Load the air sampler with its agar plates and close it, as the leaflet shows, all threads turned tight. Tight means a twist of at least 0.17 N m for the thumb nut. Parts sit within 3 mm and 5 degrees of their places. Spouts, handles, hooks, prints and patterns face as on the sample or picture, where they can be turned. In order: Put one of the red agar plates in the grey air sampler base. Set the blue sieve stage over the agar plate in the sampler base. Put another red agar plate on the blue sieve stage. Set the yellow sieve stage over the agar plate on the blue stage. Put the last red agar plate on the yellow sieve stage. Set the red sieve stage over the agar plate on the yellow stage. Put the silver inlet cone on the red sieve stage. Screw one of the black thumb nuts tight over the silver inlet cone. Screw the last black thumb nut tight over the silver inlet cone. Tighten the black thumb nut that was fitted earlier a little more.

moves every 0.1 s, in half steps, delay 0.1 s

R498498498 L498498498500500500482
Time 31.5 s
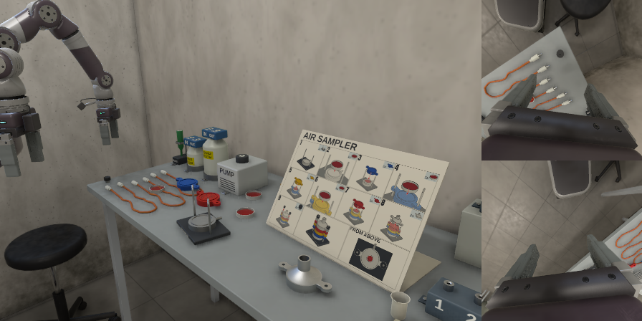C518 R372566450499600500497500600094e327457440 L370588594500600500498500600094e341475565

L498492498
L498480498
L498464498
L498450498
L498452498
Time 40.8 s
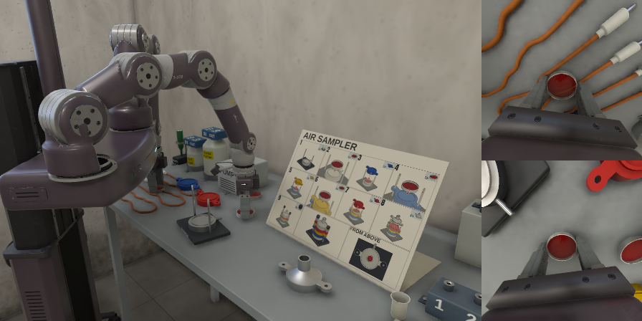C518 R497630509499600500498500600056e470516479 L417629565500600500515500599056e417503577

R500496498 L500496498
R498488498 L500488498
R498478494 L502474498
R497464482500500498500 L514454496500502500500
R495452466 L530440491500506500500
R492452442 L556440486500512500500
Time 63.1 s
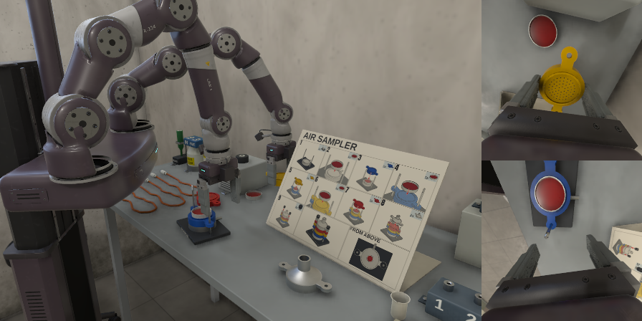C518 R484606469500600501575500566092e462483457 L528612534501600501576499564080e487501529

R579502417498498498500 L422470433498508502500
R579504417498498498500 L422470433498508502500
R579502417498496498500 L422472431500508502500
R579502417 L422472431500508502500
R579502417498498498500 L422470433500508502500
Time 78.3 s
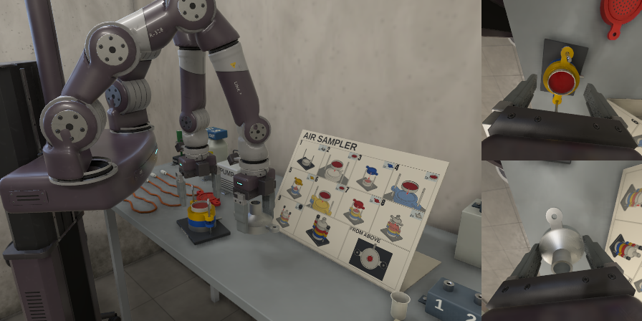C518 R504605444500600500571501571079e474484438 L467606488500600500588500547092e460480492

Re498502498 L474498571500494502500e496498556
L477520585500494500500
L485532591500494500500
L491538592502494500500
L499542592502494500500
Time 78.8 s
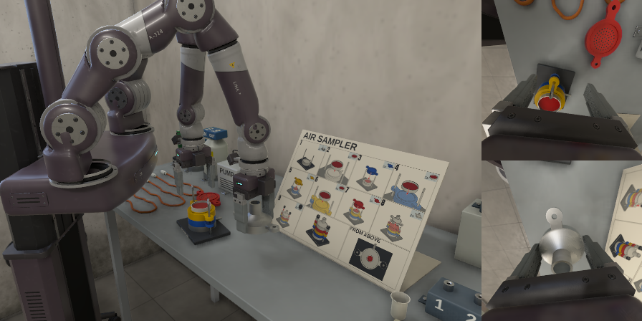C518 R504605444500600500571500571079e474484438 L462607507500600499586501551092e463480508

L507546590502494500500
L513546584502494500500
L518542573502494498500
L518534557
L513522538504498500500
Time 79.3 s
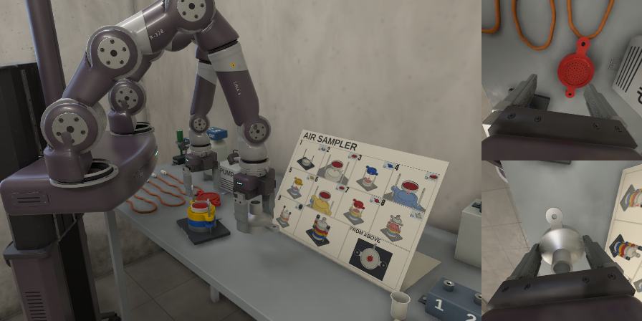C518 R504605445500600500571501571079e474484438 L465619530500600498583501556092e472492532

L507510520504498500500
L502504506
hold
hold
hold
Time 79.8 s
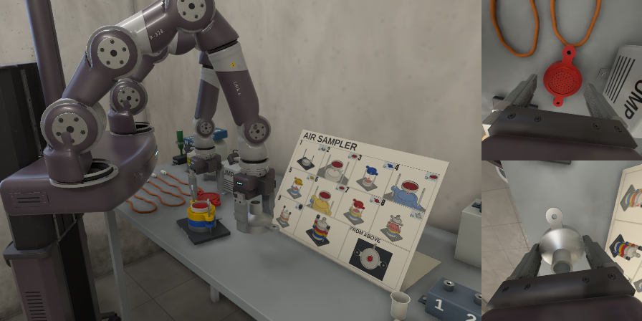C518 R504605445500600500571501571079e474484438 L468622535500600500582500557092e473495537

L500506502
L500516502
L498522502
L498522500
L498520498
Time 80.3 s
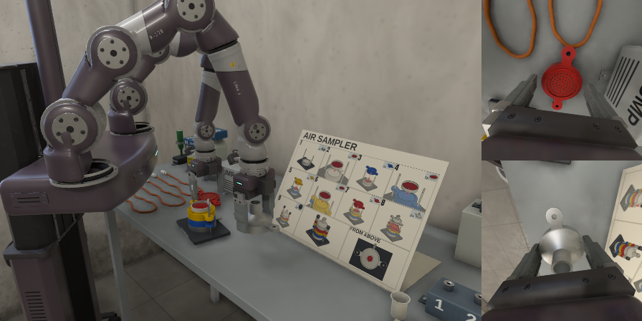C518 R504605445500600500571501571079e474484438 L468625536500600500582500557092e474499538

L500516498
L498510500
L498502500
hold
hold
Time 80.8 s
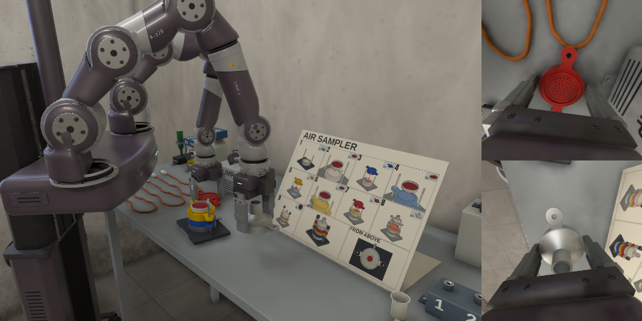C518 R504605445500600500571501571079e474484438 L468629536500600500582500557092e476503538

L498498498500500500480
hold
hold
hold
hold
L498488498500500498492
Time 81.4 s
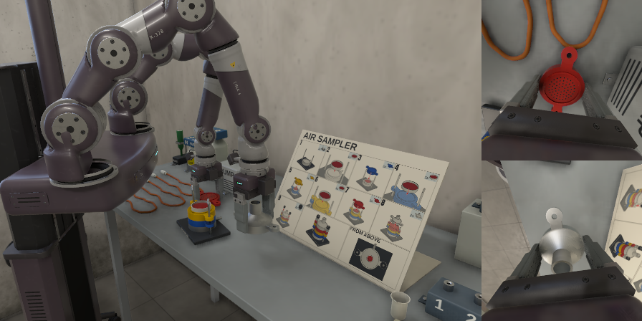C518 R504605445500600500571501571079e474484438 L468629536500600500582500557080e476503538

L498474496
L499452484498502500500
L501432470
L501418456500502500500
L500414446500504500500
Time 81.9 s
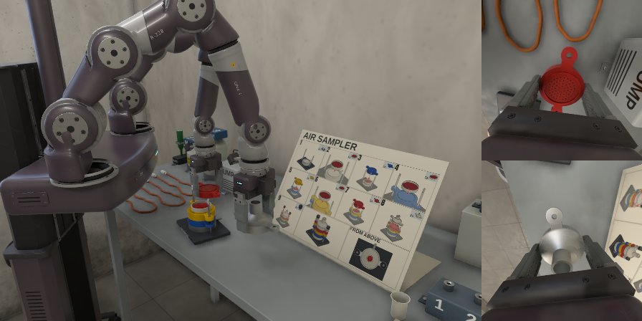C518 R504605445499600499571501571079e474484438 L468618531500600500583500556080e472493534

L500412438
Re498500500 L502416438498504500500e458422441
Re496500500 L500442452e485446458
L499470468500502500500
L499484476500502500500
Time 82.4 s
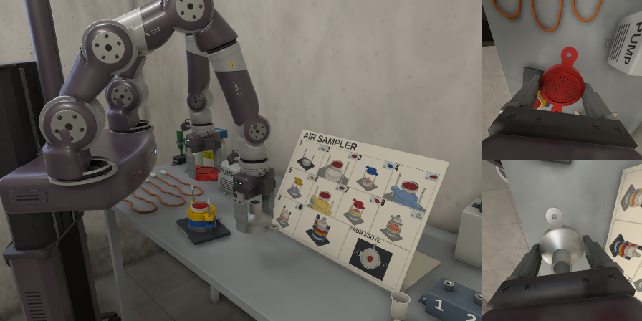C518 R503605444500600500571501571079e474484438 L469598517500600500584500554080e460472518

L499482480
L495482476500502500500e485486482
Re504500502 L495482472e475490483
L496486450498504500500e477494469
R498496500 L501492422498506500500e482500449
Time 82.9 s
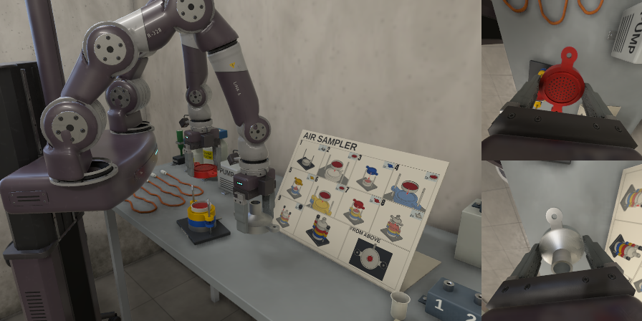C518 R504605445500600500571501571079e474484438 L469594510501600500585500552080e456468513

L505500404500508500500
L505506400500506500500
L503510414498506500500
L500508436
L499504462498502500500
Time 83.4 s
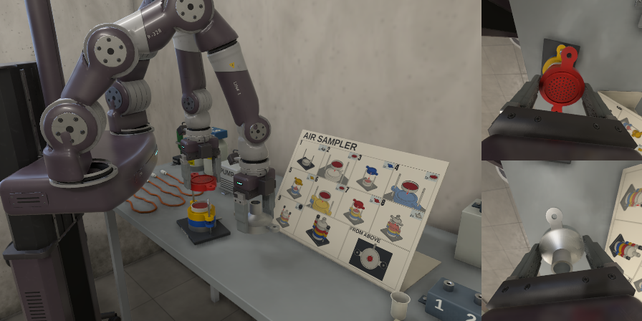C518 R504605444500600500571500571079e473484438 L469596487500600500588500547080e454471497

L499502482
hold
L500498498
hold
hold
L494500506
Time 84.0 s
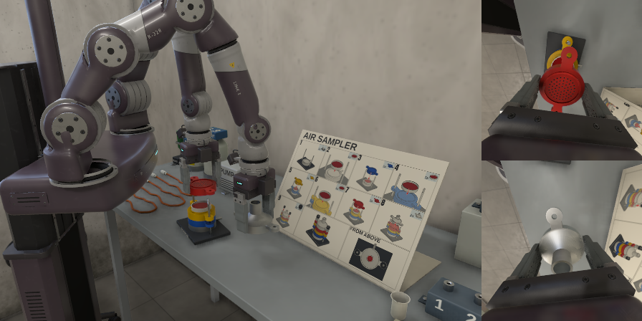C518 R504605445500600500571501571079e473484438 L469596484500600499588500547080e454472494

L488506514
L487512516
L488516514
Re502500500 L492518510e508516500
L494516504e506518498
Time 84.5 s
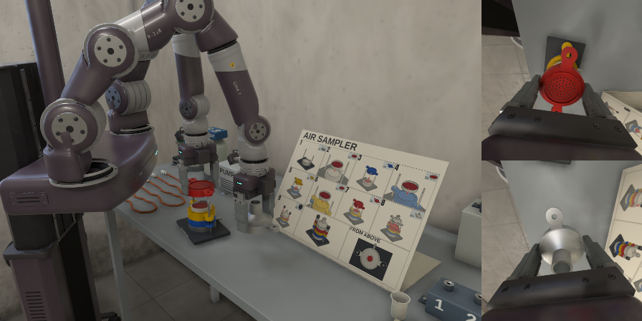C518 R504605445500600500571501571079e473484438 L468599486500600499588500547080e455473494

Re502500500 L496514500e504516498
Re504498500 L498510500e504512498
L498506500e504508498
Le504502498
hold
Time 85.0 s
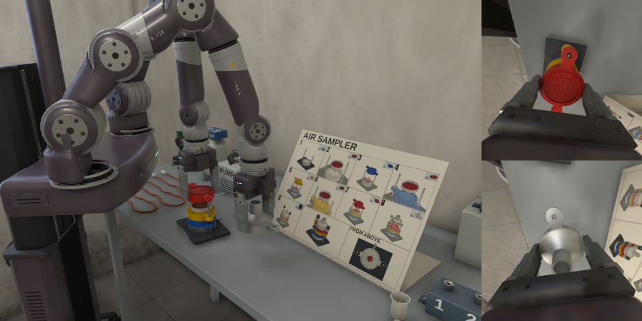C518 R504605445500600500571501571079e474484438 L467603487500600499588500547080e457477493

hold
L498510502
Re502500500 L496524502e508526496
L496534500
L498534500
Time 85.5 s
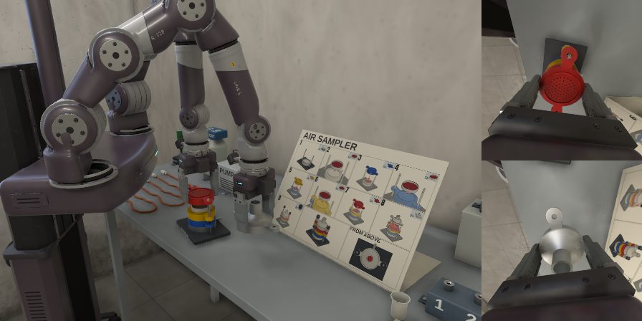C518 R504605445500600500571501571079e474484438 L467606487500600500588500547080e458479493

L498526500
L498514500
L498506500
hold
hold
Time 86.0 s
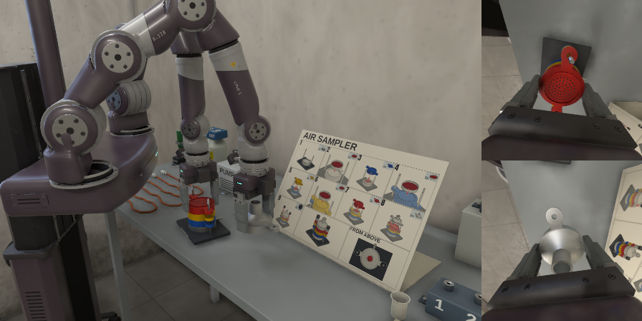C518 R504605445500600500571501571079e474484438 L467612487500600499588500547080e458486492

L498498502500500500512
hold
hold
hold
L498498500
R494496504 L498488500
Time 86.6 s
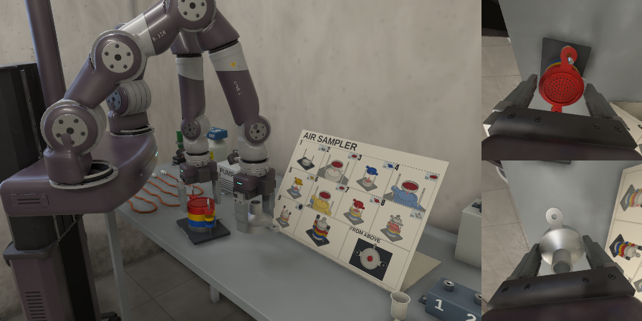C518 R504605445500600500571501571079e474484438 L467612487500600499588500547092e458486493

R490494508 L498470500
R483490517500502500500e494496504 L500446502500498500500e494448506
R475486525500506500500 L504428510500494500500
R467482535500508500500 L521430527502482500500
R459480543500508500500 L536448549502470500500
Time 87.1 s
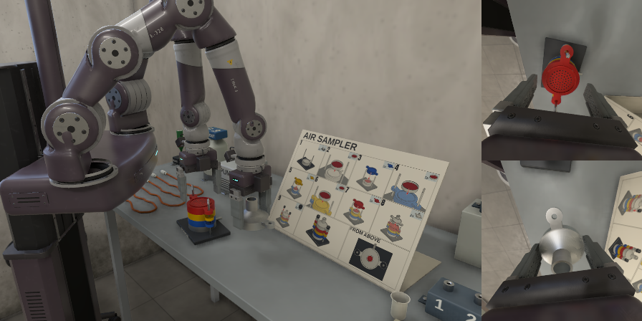C518 R501603448500600500572501569079e472482440 L468602487500600499588500548092e455476495

R454476550500510500500 L552470568500458500500
R452476552502512500500 L563488584500448500500
R452478552502512500500 L565498592502442500500
R452480552502512502500 L563500596502442500500
R450484552500510502500 L557500598502442500500
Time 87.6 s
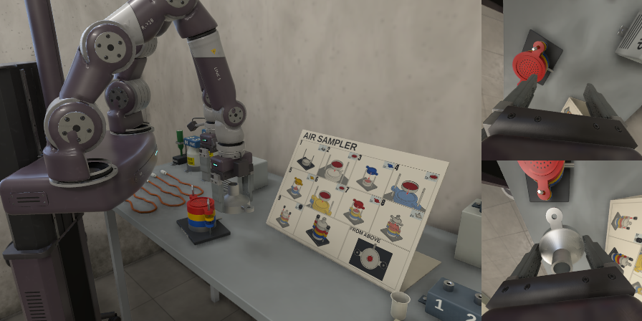C518 R490598460500600500578500562079e463477448 L482594505500600499562501578092e458472511

R448488552500510502500 L553500602502440498500
R446492552502512500500 L548500604504440498500
R448494552502512500500 L544500607504440500500
R452498550500510502500 L542500607502438500500
R456500546500510502500 L538502609502438500500
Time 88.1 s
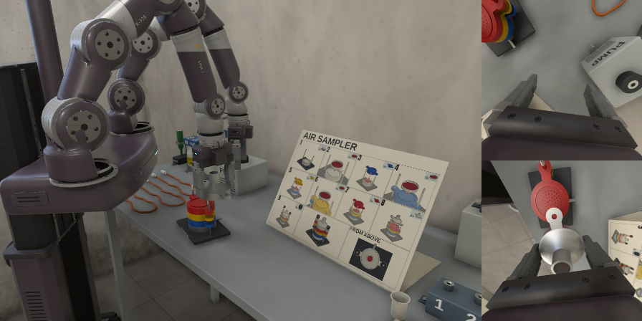C518 R477596474501600500584500554079e455474456 L497595532500600499514501599092e464476527

R461502537502510502500 L532502611504438500500
R469502529502508500500 L526500611504440500500
R479500519 L520500611502440498500
R488498510 L514502612502440498500
R494498502 L510508614502440500500
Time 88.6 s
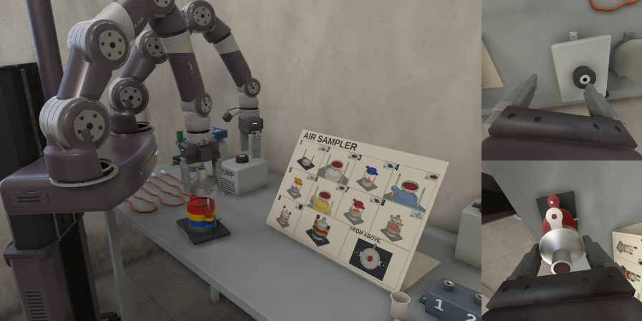C518 R468597484500600499588500548079e450475462 L505595561500600499459501591092e467483543

L506514614502442500500
R498498498 L502524608502444500500
L497534602504446500500
L493552592504454500500
L493570580502460500500
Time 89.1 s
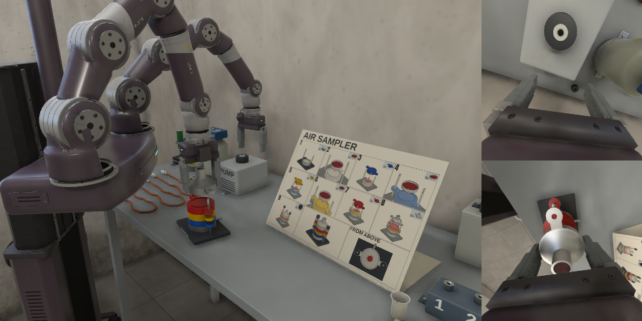C518 R468597485500600500588500548079e449475463 L508601590500600499419500559092e468494560

L490580566502466500500
L492576554502472498500
L493556538502480498500
L495534522502488498500
L494514510502494500500
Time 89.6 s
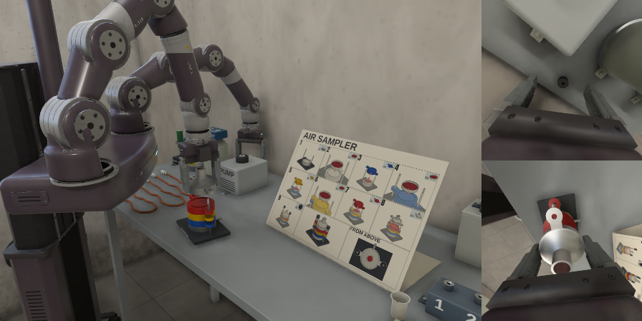C518 R468597485500600500588500548079e449475462 L506619606500600499406500534092e470514571

L496502502502498500500
R498498498
hold
hold
hold
L498498496
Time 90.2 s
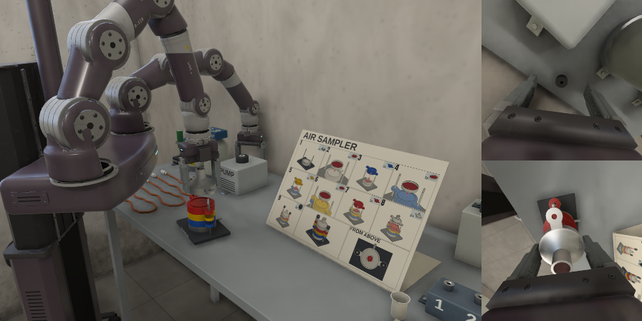C518 R468597485500600500588500548079e449475463 L506621608500600500405500532092e470516572

R498498496
L498496496
hold
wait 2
R494502504500502500500 L498504500500500500460
R490508508 L500512500500500500460
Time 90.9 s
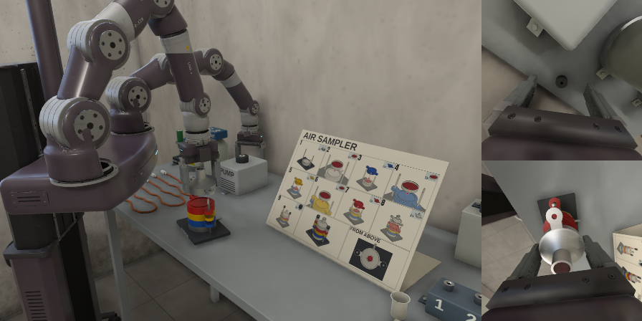C518 R468597484500600500588500547079e449475463 L506621608500600500405500532089e470516572

R488514512 L500516500500500498470
R490516510 L498516500
R492518504 L496516498
R496516500 L498514498
R498514498
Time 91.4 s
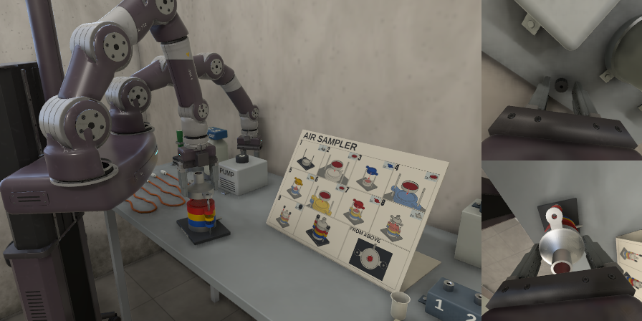C518 R466602487500600499588500547079e450479466 L506626608500600500405500532044e470520573

R498510498
hold
hold
hold
R498504496
R498512496500498500500
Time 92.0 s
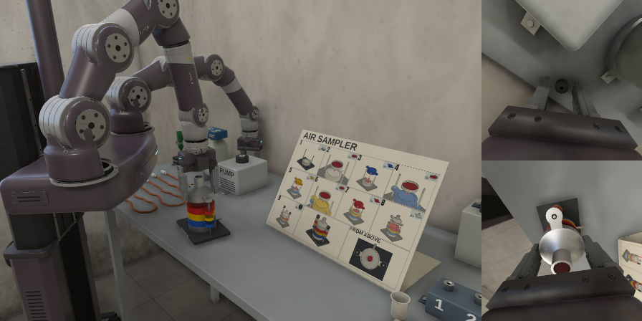C518 R466604487500600500588500547079e451480468 L506627608500600500405500532044e470521573

R498514498
R498512498
R498510498
R498508498
hold
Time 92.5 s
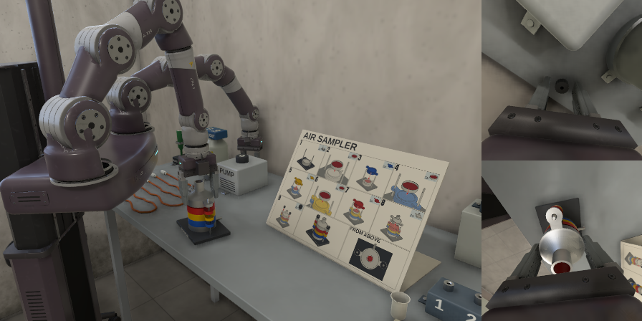C518 R466607487500600499588501548079e453483470 L506627608500600500405500532044e470521573

hold
R498500498500500500512 L498498498500500500475
hold
hold
hold
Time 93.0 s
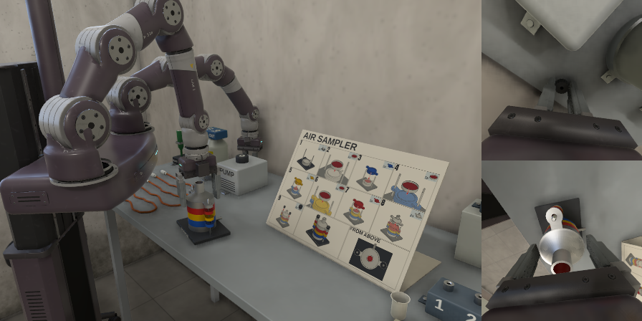C518 R466608487500600499588501548091e453484470 L506627608500600500405500532024e470521573

R498496498 L498496496
R498486498 L498486496
R500470496 L500472496500498500500
R502446492502500500500 L504446488500492500500
R505428484 L505426478500486502500
